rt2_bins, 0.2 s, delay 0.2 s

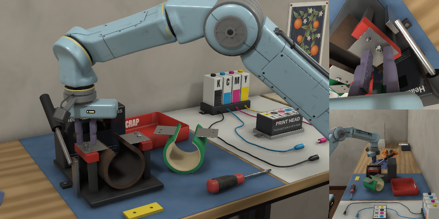R 476 464 133, 1 0 -100, 50 86 0, 18. Camera -409 760 497, 83 -47 -31, -49 -87 0

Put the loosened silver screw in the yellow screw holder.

0 129 125 128 128 129 40 192
